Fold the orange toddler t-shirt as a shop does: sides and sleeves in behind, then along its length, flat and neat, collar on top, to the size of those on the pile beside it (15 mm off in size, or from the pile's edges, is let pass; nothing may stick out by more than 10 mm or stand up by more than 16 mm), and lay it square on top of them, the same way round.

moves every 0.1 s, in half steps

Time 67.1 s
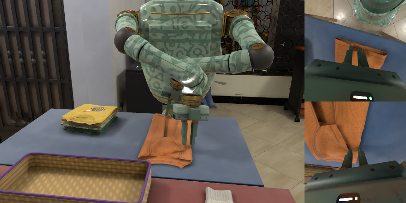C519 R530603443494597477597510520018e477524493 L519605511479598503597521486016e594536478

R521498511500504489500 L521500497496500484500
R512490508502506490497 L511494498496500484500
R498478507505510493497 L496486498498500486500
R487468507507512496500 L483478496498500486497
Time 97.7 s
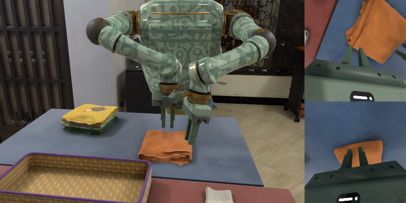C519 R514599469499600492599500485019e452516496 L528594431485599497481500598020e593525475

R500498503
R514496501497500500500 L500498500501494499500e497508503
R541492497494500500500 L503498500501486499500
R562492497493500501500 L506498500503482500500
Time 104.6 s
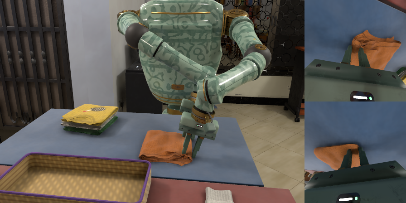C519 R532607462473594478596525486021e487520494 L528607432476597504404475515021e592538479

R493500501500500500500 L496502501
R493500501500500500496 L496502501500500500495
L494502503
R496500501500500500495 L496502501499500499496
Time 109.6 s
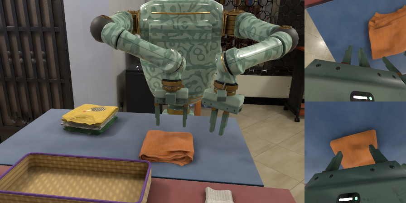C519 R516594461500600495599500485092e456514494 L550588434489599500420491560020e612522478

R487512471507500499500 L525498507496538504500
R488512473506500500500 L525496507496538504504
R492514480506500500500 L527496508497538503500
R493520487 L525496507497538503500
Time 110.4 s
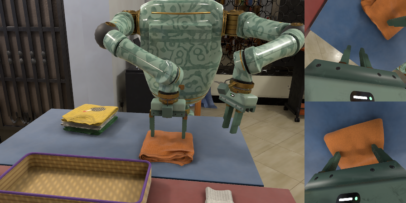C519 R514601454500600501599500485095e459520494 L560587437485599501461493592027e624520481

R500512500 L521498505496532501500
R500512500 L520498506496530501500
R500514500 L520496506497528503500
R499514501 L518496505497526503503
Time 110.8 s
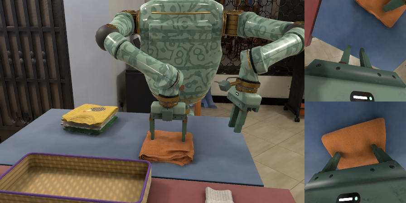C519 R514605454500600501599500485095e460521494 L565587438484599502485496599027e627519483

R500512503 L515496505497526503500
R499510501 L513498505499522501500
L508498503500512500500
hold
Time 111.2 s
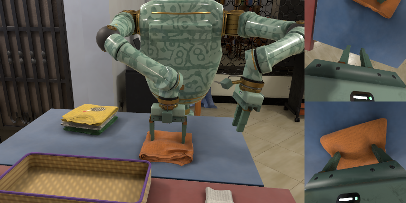C519 R513606454500600500599500485095e460523494 L567587439483599503498497600030e630518484

hold
hold
R501502501
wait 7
R500502503499508499500
R500502503499518499500
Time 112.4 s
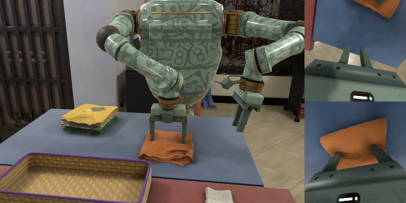C519 R514606454500600500599500485095e460523494 L567587439483599503498497600030e630518484

R500502506500526500500
R500502506500530500500
R501502507500536500500
R501502507500538500500
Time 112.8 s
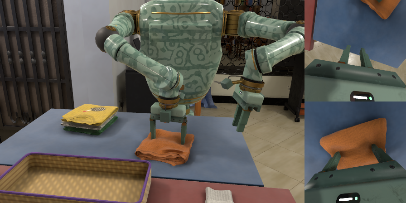C519 R514606455500600500594500467095e459523495 L567587439483599503498497600030e630518484

R500502508501540499500
R500502508501540499500
R501502507500540500500
R501502507500536500500
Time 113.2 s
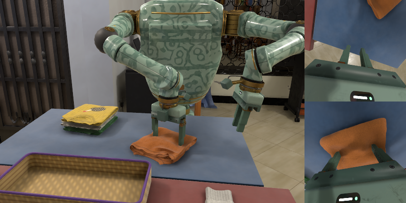C519 R514606456500600500579500439095e459524495 L567587439483599503498497600030e630518484

R501502504500524500500
R500502503
hold
hold
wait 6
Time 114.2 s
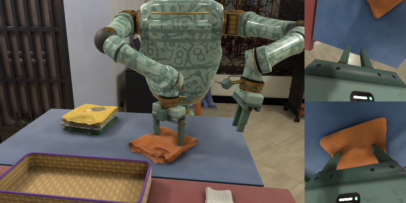C519 R514606457500600500573500431095e458524495 L567587439483599503498497600030e630518484

R501502504501512499500
R500502506501522499500
R500502506500528500500
R500502506500530500500
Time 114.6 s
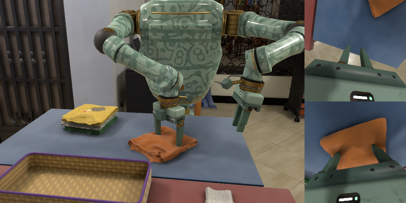C519 R514606457500600500564500423095e458525495 L567587439483599503498497600030e630518484

R501502507500532500500
R501502507500534500500
R500502506500534500500
R500502506500534500500
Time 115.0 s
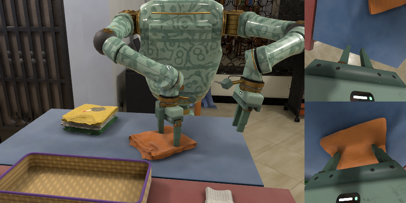C519 R514606458500600500547500412095e457525495 L567587439483599503498497600030e630518484

R501502507500534500500
R501502507500536500500
R501502507501538499500e494516505
R501502507501538499500
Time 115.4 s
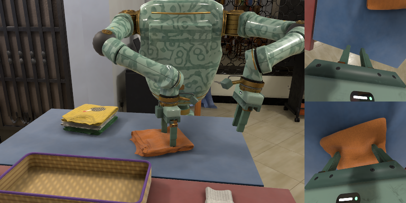C519 R514606459500600500524500403095e456527496 L567586439483599503498497600030e630518484

R500502508500538500500
R500502508500538500500
R501502507500540500500
R501502507500540500500
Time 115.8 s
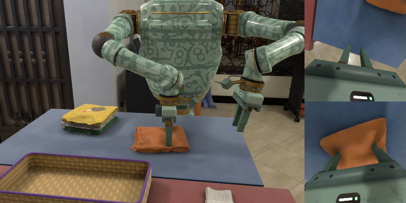C519 R514606460500600500497500400095e455529497 L567587439483599503498497600030e630518484

R500502508500540500500
R500502508500542500500
R501502507500542500500
R501502507500540500500
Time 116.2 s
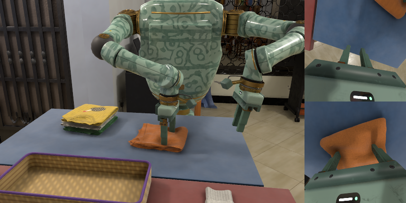C519 R515606462500600500464500407095e455530497 L567587439483599503498497600030e630518484

R501502507500540500500
R501502510501542499500
R501502510501542499500
R501502507500540500500
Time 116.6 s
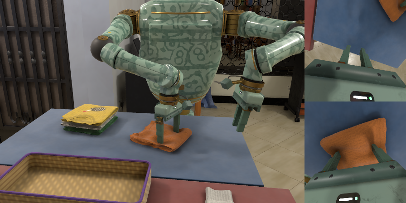C519 R515606463500600500439500421095e454532498 L567587439483599503498497600030e630518484

R501502507501540501500
R500502508501540501500
R500502508500540500500
R501502507500540500500
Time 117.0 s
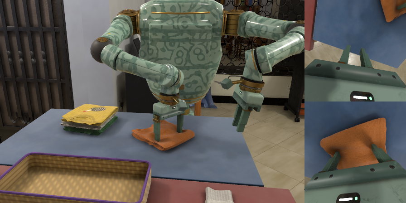C519 R515606464500600500419500441095e453534499 L567587439483599503498497600030e630518484

R501502507500540500500
R501502507500538500500
R500502506500538500500
R501502507501536499500
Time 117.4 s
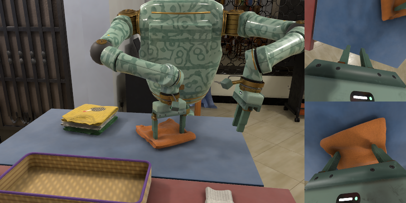C519 R515606465500600500406500465095e453535499 L567587439483599503498497600030e630518484

R501502507501536499500
R501502507500536500500e498518507
R501502507500534500500
R500504506500532500500
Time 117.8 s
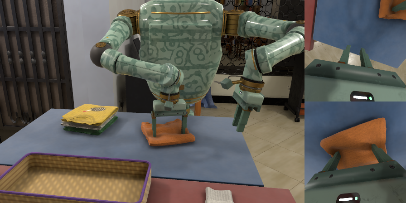C519 R516606467500600500401500489095e452538501 L567587439483599503498497600030e630518484

R500502506500532500500
R501502507500532500500
R501502507500530500500
R500502506500528500500
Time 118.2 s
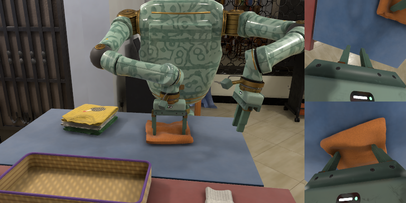C519 R516606468500600500400500508095e452540501 L567587439483599503498497600030e630518484

hold
hold
R499502501501502501500
hold
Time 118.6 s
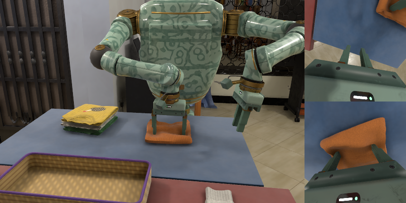C519 R516606468500600500402500517095e452540501 L567587439483599503498497600030e630518484

R499502501500502500500
hold
hold
hold
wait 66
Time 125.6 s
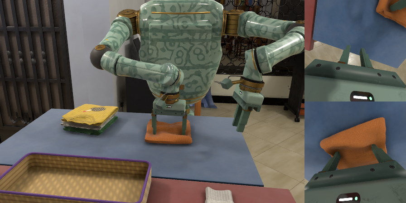C519 R516606468500600500402500518095e452541502 L567587439483599503498497600030e630518484

R500486500 L494500503
R500470500 L488502505501502501500
R500460500 L486502508
R499458501501498499493 L484500509500502503500
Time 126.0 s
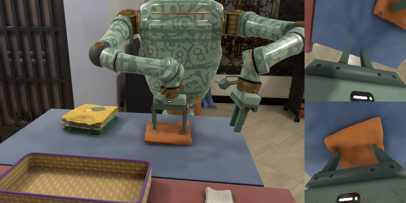C519 R516600468500600500402500518095e451538501 L565587440482598504499496600030e629519483

R489470500500486497494 L484500509500504503500
R482482498497474494490 L483502511501504501503
R478488496497468494500 L480502510
R476490495499468493489 L480502510501502501500
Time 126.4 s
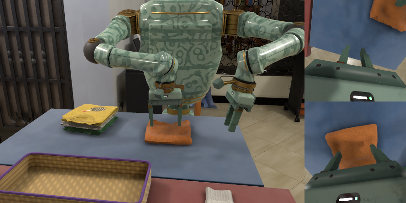C519 R512596467504600499400504500083e446534501 L561587441482598505501495600033e627519483

R476490495499468493500 L480502510501504501500
R476488495497468494494 L478502512501504501500
R476488498497468494500 L477502513501502501500
R476490498497468494494 L477502513503502503500
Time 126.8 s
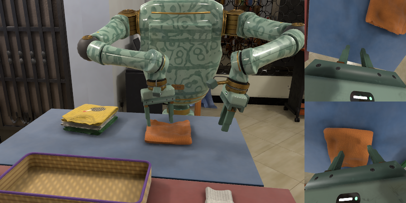C519 R507594466509600499403508476065e440532503 L556588444480598506503494600033e625520482

R476490498499466493500 L475502512503504503500
R478490496499466493495 L477502510501504501503
R475490496497468494500 L475502512501504501500
R478490496497468494497 L475502512501504501500
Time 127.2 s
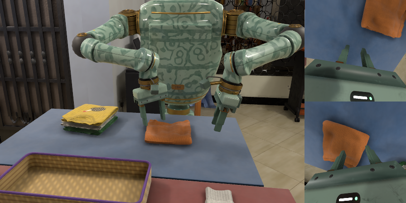C519 R502592465513599501411512456060e435530505 L552589446479598508506493600036e622521481

R482492495497468494500 L475502512501504501500
R486496494496468496497 L477504513501504501500
R488500492495468494500 L477504513503504503500
R488500492495468494497 L477502513
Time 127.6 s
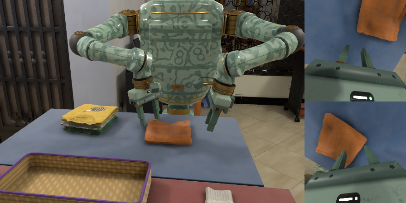C519 R499592464517598501427514433051e432528507 L546590448478597510509491599036e619522480

R489498494495468494500 L477502510501502501500
R489498494495468494497 L477502510500504503503
R488498492495468494500 L478502512500504503500
R488498492495468494497 L480502510501504501500
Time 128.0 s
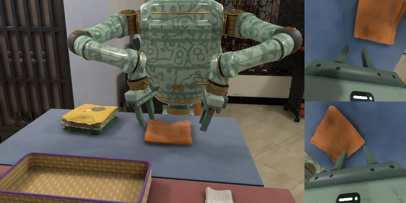C519 R496591462521598502446514417045e430527508 L541590451477597511512491599039e616523479

R490498493495468494500 L481502509
R490498493495466494500 L483502511501502501500
R489498494495466494500 L484500509503502503500
R487498495495468494495 L484500509
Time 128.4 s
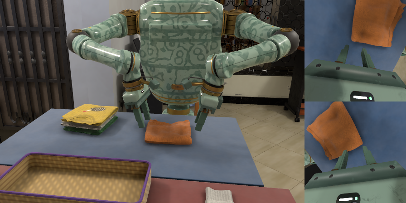C519 R494591460525597504468512406040e429527508 L538591452476596513513490599039e614524478

R487498495495468494500 L486502508501502501500
R489498494495470494500 L486502508
R493500495497482497500
hold
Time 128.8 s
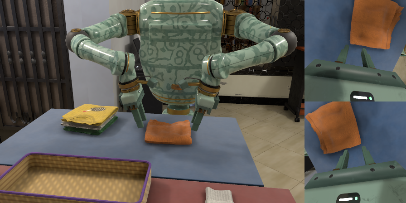C519 R492591459527596506485511402040e428526509 L535591453476596514514489598039e612525478

hold
R501498501
R501500501500500500497 L499500501500502500500
R506506497503502497500 L493506501503502500500
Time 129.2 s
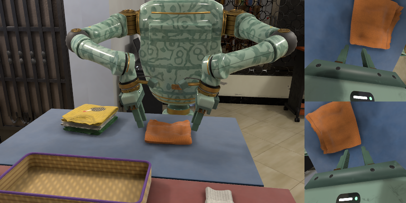C519 R492591459527596506485511402037e428526508 L535591453476596514515489598039e612525478

R512514495506502497497 L489512500507502502496
R514516495509504498500 L486516499507502502500
R516516494509504498497 L486516499507504502494
R513516493509504498500 L484516501507504502500
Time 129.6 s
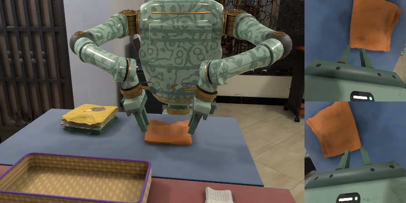C519 R495594458529595511483516403031e432528506 L533594453475595519517484597032e608527477

R513518493509504498500 L484516501507502502500
R514518495510504496500 L484516501507502502500
R514516495507504496500 L486516499506502503500
R510514496504502499500 L492516500504502502500
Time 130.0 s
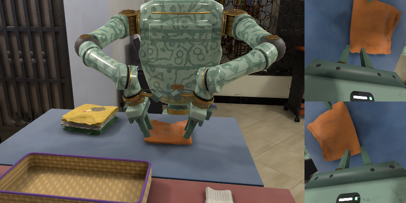C519 R498599456532593517480524405031e438531504 L529599453474593525519479596032e602530477

R501514499501500499497 L499514501503502500497
R500516500 L501514501
R500516500500500500500 L500514500
R501514501 L500514500
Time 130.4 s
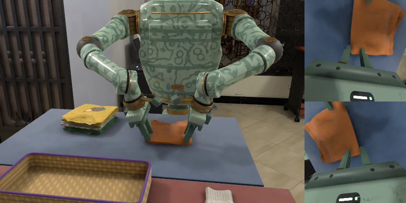C519 R498602456532593518481525405028e439533504 L529602453475593527520478596029e601532478

R500514503 L501514501
R499516501 L501514501
R500516500503500500500 L500514500
R500516500 L500516500501500499500
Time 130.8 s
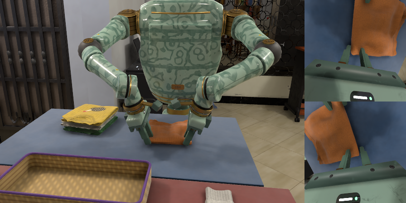C519 R498606456532593519481526405028e441535504 L529605453475593527520478596029e600533478

R500514503 L501514501
L500508503
R500506503
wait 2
R500506503503500500496 L500504503503500500496
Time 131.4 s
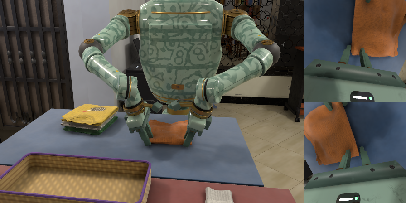C519 R498606456532593518481525405028e441535504 L529606453475593527520478595029e599534478

R500506506504500499492 L500504506506500500492
R501506507506500500500 L501504507
R502504509506500500495 L501506510504500499487
R504504510507500499500 L501506510507500499500
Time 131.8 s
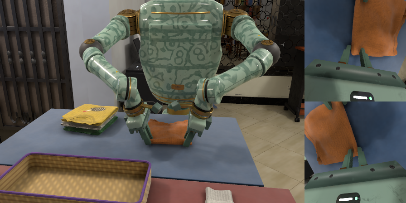C519 R498606456532592520481528406016e442535503 L529606453475592529520476595028e599534478

R502502509506500497496 L501504513507500499485
R502502509504500499500 L500502508504500499500
R501500507504500499494 L501502507504500499493
R501500507504500499494 L501500507504500499493
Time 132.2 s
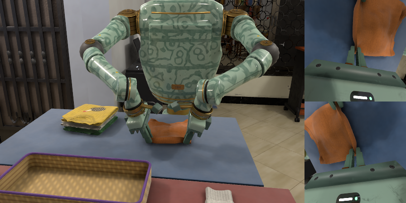C519 R498606458533591523481530407008e442535503 L529606455475591532519472594007e598534478

R501504504503500500500
hold
R500502503
hold
hold
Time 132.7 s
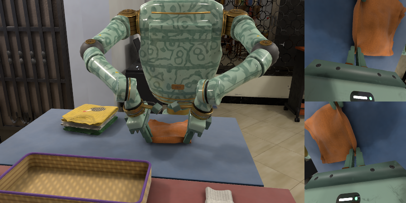C519 R498606458533591525481532407007e442535503 L529606455476591533519471594007e598534478

hold
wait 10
R500496503499498501500 L501496504500496500500
R500488506497494500500 L501488504500494500500
R500482506494492500500 L501482504499492499500
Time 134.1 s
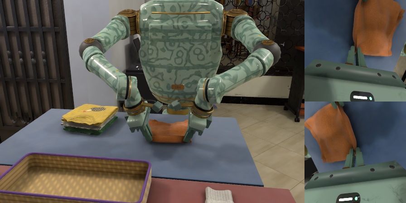C519 R498605459533591524484531406006e442535503 L529604455475591532517471594006e599534478

R500480506494492500500 L498478504499492499500
R501478504494492500500 L500478503499492499500
R501476504496492498500 L501478501497494500490
R501468507494496500500 L501468507494496500500
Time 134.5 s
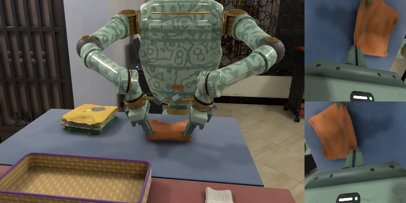C519 R499601459532592523489528405006e439532504 L529601456474592530512472595005e602532478

R500458511492500500500 L500458511493500501500
R501452513490502501500 L500452511493502501500
R501450513490502501500 L500452511492502500500
R501452513493502501500 L501452510490502501500
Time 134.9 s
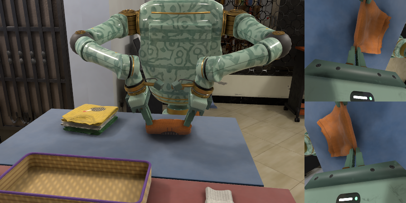C519 R499590462531594515488520403006e433528506 L529590458474594523512479597005e607527477

R501450513493502501500 L501452513490502501500
R499446514490502501500e475482512 L500448511490502501500
R498442515487502501500 L498444513490502501500
R498442515487500501500 L497440514489502502500
